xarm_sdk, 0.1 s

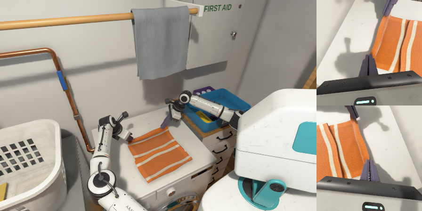R 663 -75 55, 24 40 -88, 88 -47 3, 3. L 677 144 54, 23 -45 -86, -91 -41 -2, 2. Base. Camera 15 352 808, 68 -41 -60, -51 -86 1
right.set_servo_cartesian([663.1, -74.9, 54.7, 178.0, -27.7, 62.7])
right.set_gripper_position(21)
left.set_servo_cartesian([676.8, 144.1, 53.8, -178.4, -30.2, -66.5])
left.set_gripper_position(14)
base.move(0.0, 0.0, 0.0)

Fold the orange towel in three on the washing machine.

right.set_servo_cartesian([624.7, -73.6, 86.9, 176.3, -25.8, 66.5])
right.set_gripper_position(10)
left.set_servo_cartesian([639.4, 148.6, 87.2, -176.6, -26.2, -73.8])
left.set_gripper_position(0)
